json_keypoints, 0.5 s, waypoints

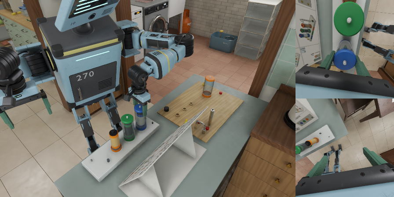R 391 -330 1184, 0 0 -100, 0 -100 0, 110. L 379 109 977, 1 1 -100, -99 -11 -1, 59. Base. Camera 1023 -263 1650, -65 42 -63, 56 83 -2
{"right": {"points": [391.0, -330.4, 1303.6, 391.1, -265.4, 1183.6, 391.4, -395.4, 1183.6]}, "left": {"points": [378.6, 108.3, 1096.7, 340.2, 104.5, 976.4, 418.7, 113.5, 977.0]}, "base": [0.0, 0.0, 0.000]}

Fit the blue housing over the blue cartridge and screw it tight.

{"right": {"points": [391.2, -331.1, 1303.5, 391.3, -266.0, 1183.5, 391.6, -396.0, 1183.4]}, "left": {"points": [379.5, 107.4, 1096.4, 358.4, 135.1, 976.4, 399.3, 78.6, 976.5]}, "base": [-0.2, 0.1, 0.000]}
